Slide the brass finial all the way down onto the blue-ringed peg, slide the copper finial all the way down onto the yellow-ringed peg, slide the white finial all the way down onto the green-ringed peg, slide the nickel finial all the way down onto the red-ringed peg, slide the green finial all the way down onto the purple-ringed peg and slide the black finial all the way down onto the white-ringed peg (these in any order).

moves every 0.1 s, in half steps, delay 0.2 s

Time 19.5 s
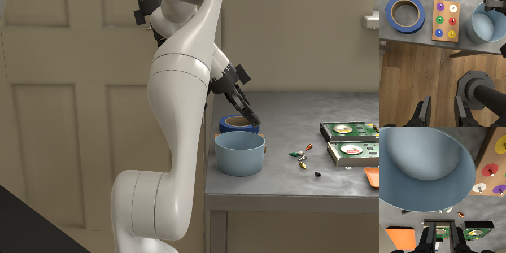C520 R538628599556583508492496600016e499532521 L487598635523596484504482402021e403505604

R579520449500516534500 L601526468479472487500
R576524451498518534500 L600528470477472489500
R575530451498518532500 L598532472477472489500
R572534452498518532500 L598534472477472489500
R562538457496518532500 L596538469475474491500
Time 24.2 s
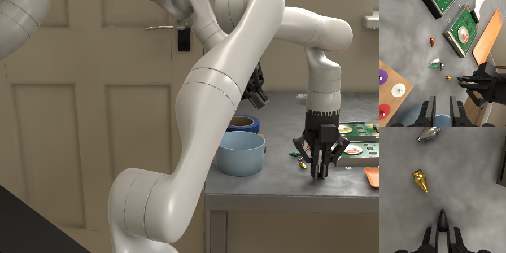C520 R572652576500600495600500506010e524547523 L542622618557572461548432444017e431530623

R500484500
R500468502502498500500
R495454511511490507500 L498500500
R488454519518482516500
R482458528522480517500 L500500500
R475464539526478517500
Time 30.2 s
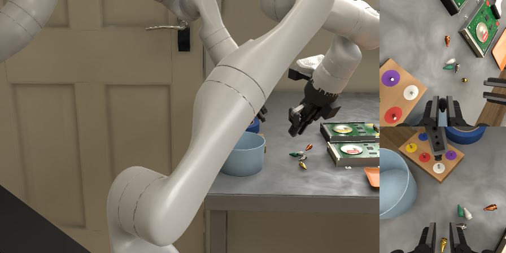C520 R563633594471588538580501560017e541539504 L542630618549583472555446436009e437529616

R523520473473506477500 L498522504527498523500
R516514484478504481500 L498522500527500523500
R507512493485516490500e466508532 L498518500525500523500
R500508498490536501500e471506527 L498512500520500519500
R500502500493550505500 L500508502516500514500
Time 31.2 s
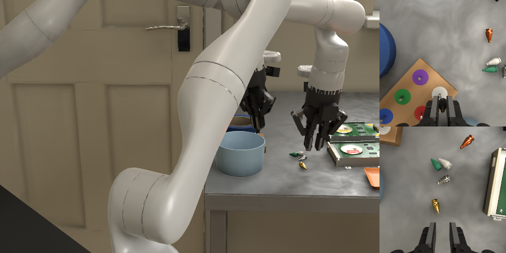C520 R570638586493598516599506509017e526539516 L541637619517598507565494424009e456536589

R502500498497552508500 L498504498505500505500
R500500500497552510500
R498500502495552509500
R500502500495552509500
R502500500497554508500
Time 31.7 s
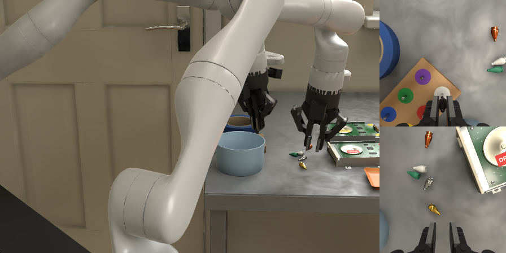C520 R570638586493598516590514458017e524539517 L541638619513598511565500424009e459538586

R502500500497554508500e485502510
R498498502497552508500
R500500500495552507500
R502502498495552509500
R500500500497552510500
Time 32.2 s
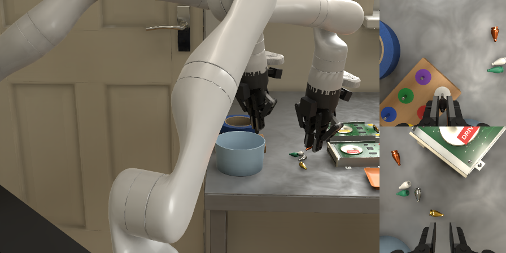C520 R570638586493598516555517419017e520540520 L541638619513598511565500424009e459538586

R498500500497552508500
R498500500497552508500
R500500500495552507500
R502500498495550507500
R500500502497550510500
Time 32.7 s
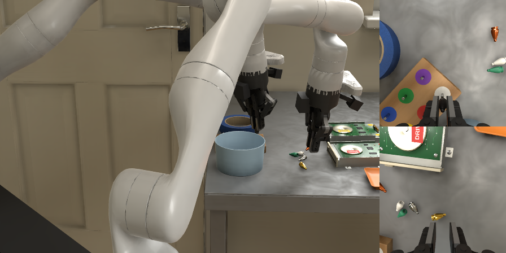C520 R570638586493598516506517402017e518541522 L541638619513598511565500424009e458538586

R500502500497552510500
R500502500495552507500
R498500500495550507500e486508512
R500500500497550510500
R502500498497552510500
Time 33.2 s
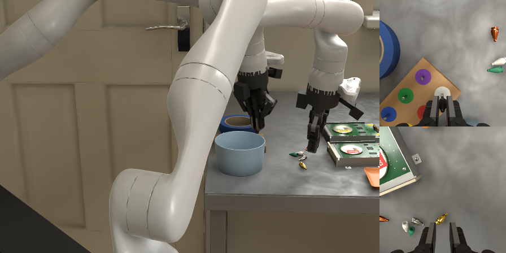C520 R570638586493599516457511411017e517543523 L541638619513598511565500424009e458538586

R500500500497552508500
R498500502497552508500
R500500500495552509500e486516516
R500502500495548509500e481526524
R486510516497530506500e484520518
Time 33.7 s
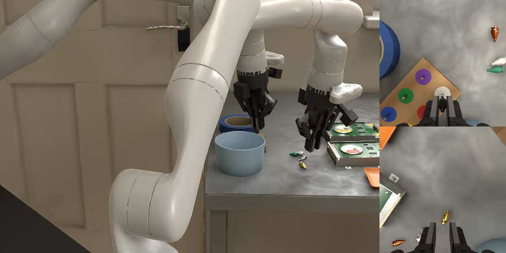C520 R570638586493598516418504443017e514544525 L541638619513598511565500424009e458538586

R474518531
R476522529
R486522518
R495514505
hold
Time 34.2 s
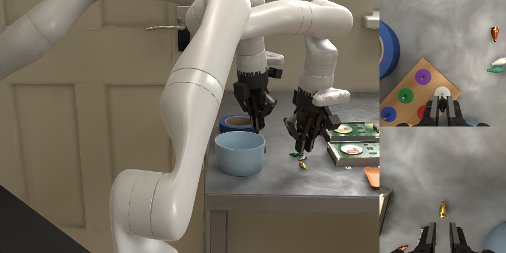C520 R565642591493599515409500459017e511550530 L541638619513598511565500424009e459538586

hold
R502498500
hold
hold
L500506500
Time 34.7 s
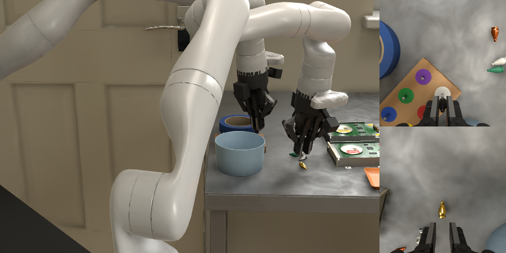C520 R565643592493598516409500459017e510551531 L541638619513598511565500424009e458538586

R500502500 L500512500
R500510502 L498516500502500502500
R498518504 L500514500
R497524506 L502510500
R497526508 L500508502
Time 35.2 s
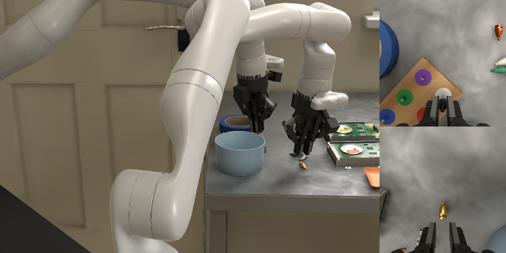C520 R565645592493599516409500459017e510551531 L541640619512598512565501424009e459539586

R497524506 L500508500
R498518504 L500510500
R500512502 L500512500
R500510502500500500492 L500514500
R500506500 L500512500
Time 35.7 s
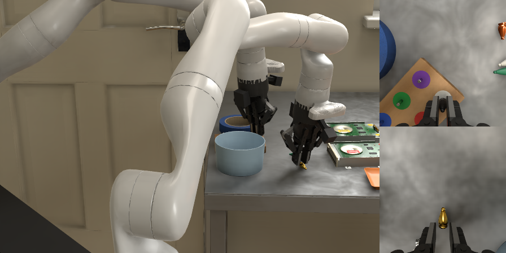C520 R564651593493598516409500459017e510554533 L541643619512599512565501424009e460540586

L500508500
hold
hold
R500500500500500500496
hold
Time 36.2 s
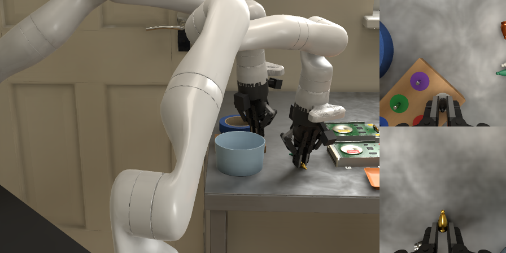C520 R564652593493598516409500459011e510555533 L541644619512598512565501424009e460541586

hold
hold
L498504500500500500508
hold
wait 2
L500502500
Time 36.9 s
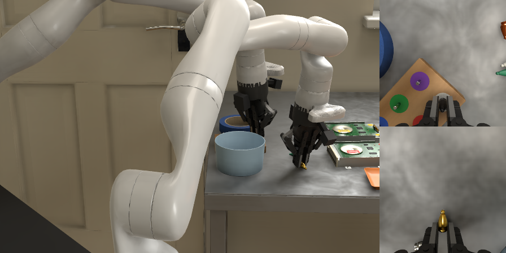C520 R564652593493598516409500459010e510555533 L541644619513598512565501424013e460541586

hold
R500494500 L502490500
R500480498 L500472500
R502464496 L500464500495500495500
R505452495 L502472498484500486500
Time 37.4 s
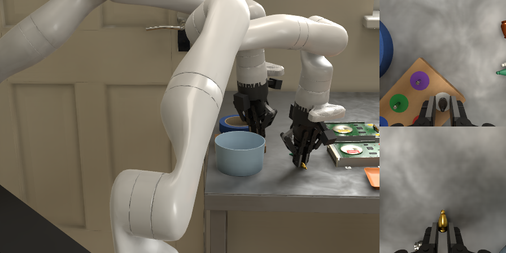C520 R564651593493599516409500459010e510555533 L541644619512598512565501424017e460541586

R503458494500488498500 L500490500478500481500
R500476496503464494500e515474480 L500492500480500481500
R500498500503446492500e529474473 L502490496482500484500
R502500500505440491500e534476472 L500492498484500486500
R500498502505436489500e532476470 L500494500484500486500
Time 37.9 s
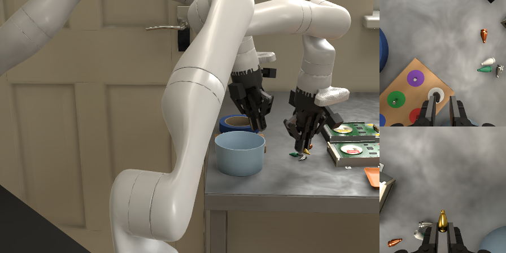C520 R565642592493599516418503443010e512548529 L542638619526597498564482426017e453533594

R500496500505436489500e536478468 L502490498482500484500
R500500500505436491500e538484470 L500492500482500484500
R500500500505434491500e542488469 L498492500482500486500
R498498500505434489500e542490469 L500490500482500486500
R500500502505434489500e542494469 L502492500482500486500
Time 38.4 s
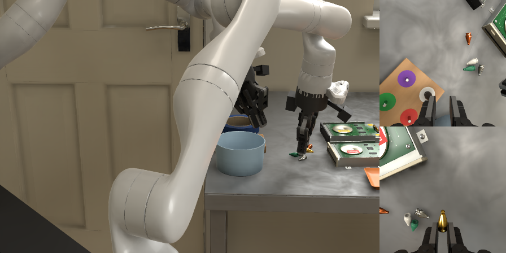C520 R565642592493598516468513406010e522543521 L542636619539591483560461430017e445530604

R500500500505434491500e546500469 L500494500482500486500
R500502498505432491500e548506472 L500492498480502483500
R500500500505432489500e546510471 L500490500480502483500
R500500502505436491500e543512475 L500492502483500488500
R500500500505444491500e539514479 L500494500489500493500
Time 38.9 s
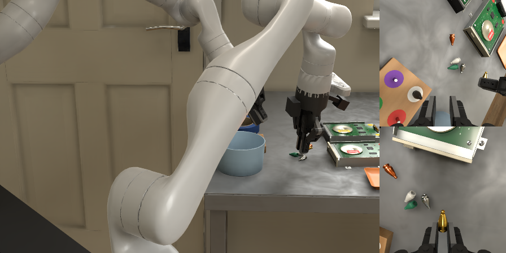C520 R565642592493598516534517408010e534542513 L542633618551580468553442438017e437531618

R500500498505448493500e537516480 L500492500491500493500
R498500500503448492500e530516486 L500492502491500493500
R500500500503448492500 L498496502
R500500500503446492500 L498494498
R500502500505446493500 L500494498
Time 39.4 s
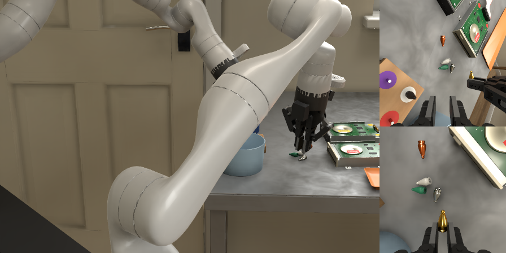C520 R565642592493598516579515440010e544546507 L542631619557572461548432444017e433533626

R500502500505448491500 L500494502
R500500500503448490500 L500494500
R500498502503448492500 L500492500
R500500500505448493500 L500494500
R500502498505446493500 L500494502
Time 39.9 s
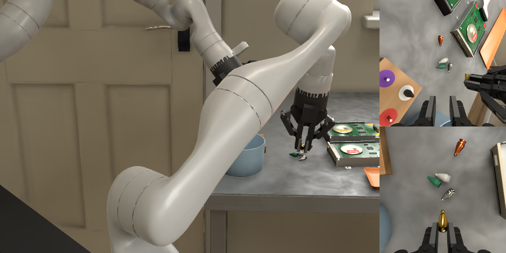C520 R565642592493599516599509488010e547548506 L542629619557572461548432445017e432532626

R498500500503446490500 L500494500
R500500500503448490500 L500494500
R500500500503448492500 L500492500
R500498502507452495500 L500492500
R488480513515468506500e527508473 L500490502
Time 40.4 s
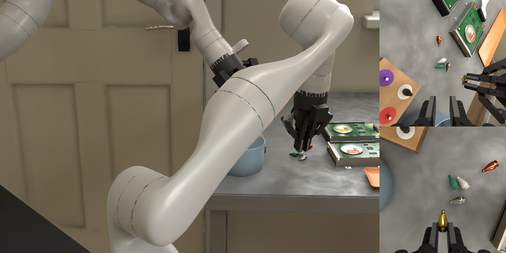C520 R565642592493599516592500539010e549549505 L542627619557572461548432445017e432532626

R479464524524486519500 L500490502
R474464533527492525500 L500488502
R465474538529492526500 L500488500
R461482542529494526500 L500488500
R465482542531494526500 L500488498
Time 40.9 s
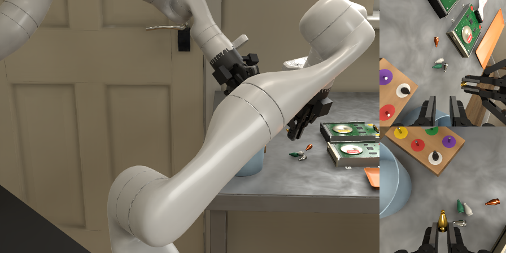C520 R560635598477592531581500559010e556552498 L542624619557572461548432445017e431531625

R467486538531494526500 L502492498
R472490531529496524500 L505496495
R481492524524496519500
R488496517518496514500 L502502498
R493498507
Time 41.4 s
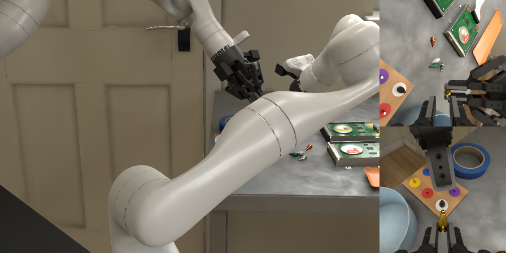C520 R551631608456574552577500564010e566562491 L542622618557572461548432444017e431530624

hold
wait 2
R500500500
hold
L502504496
L507510489
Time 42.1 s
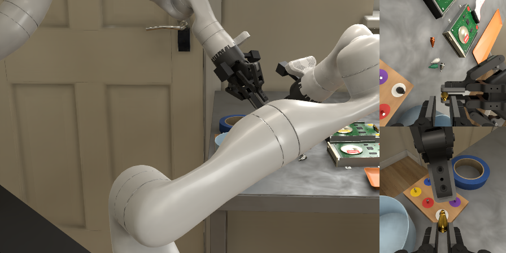C520 R550631609452568555576500565010e569567489 L542622618557572461548432445017e431530624

L512516483498502500500
L512516485
L511514491
L509510491500500500500
L507508495
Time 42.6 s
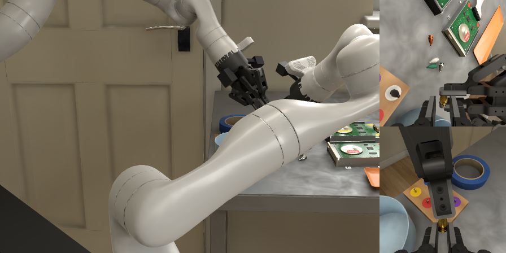C520 R550631609452568555576500565010e569567489 L545626615557572460548432445017e433532624

L504506498
hold
hold
L500500500500500500490
hold
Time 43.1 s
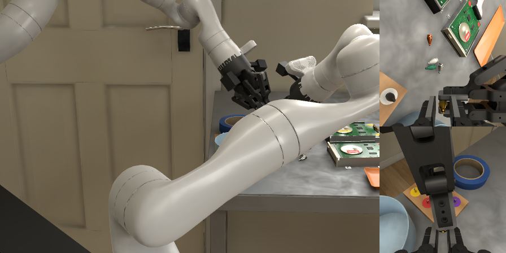C520 R550631609452568555576500565010e569567489 L546627614557572460548432445017e435533624

hold
hold
hold
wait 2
L500500500500500500497
L500500500500500500497
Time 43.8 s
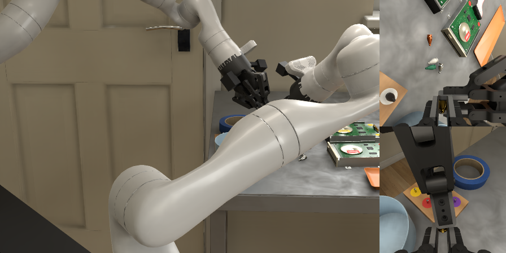C520 R550631609452568555576500565010e569567489 L546627614557572460548432445009e435533624

L500500500500500500497
hold
R500500500500500500510
R500500500500500500506
hold
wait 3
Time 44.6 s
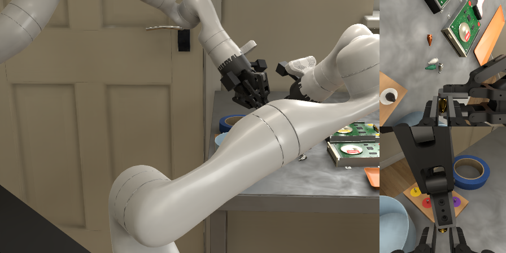C520 R550631609452568555576500565017e569567489 L546627614557572460548432445009e435533624

R502500498 L498498502
R509494489 L495492505
R519490480498502500500 L489490511502500502500
R524494481490514501500 L474494519513500510500
R522502487480522502500 L460502527524500517500
R525504493476526501500 L454506529528500521500
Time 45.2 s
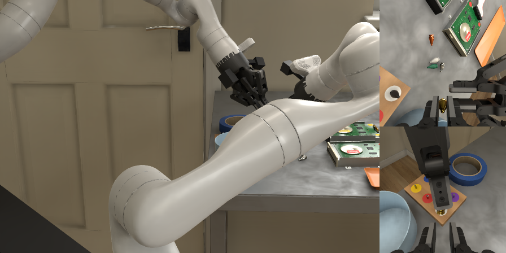C520 R553630606454569555577501563017e570566487 L544626616555574461549434444009e434532623

R530506502476530499500 L450514530527498523500
R527510507478530499500 L450516528529498524500
R523510511480530500500 L452518528529500524500
R525510511480532500500 L454522527527500523500
R522508515480532498500 L454526527527500523500
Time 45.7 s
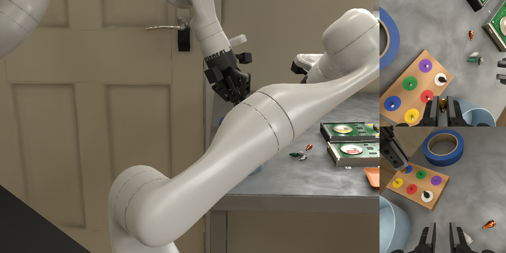C520 R560632606467580550591514539017e564557491 L531629624539590483560461430009e435523610

R522508517480532498500 L463528520527500525500
R522512517482532496500 L474528515527500525500
R522512517484532496500 L485524510524500521500
R518510518484532496500 L491516505516500514500
R518512518485534494500 L498508502509500507500
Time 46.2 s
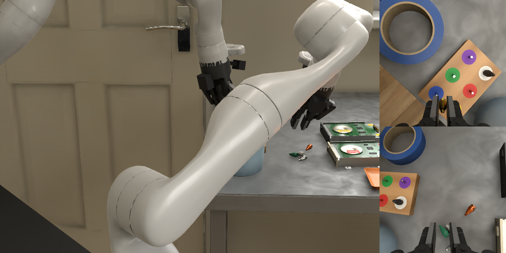C520 R566635610482589542598517506017e555554502 L521636630518598506565492425009e441523597

R518516518487534494500
R518516518489534495500
R518516516489534495500
R514516520489534493500
R514518518489536493500
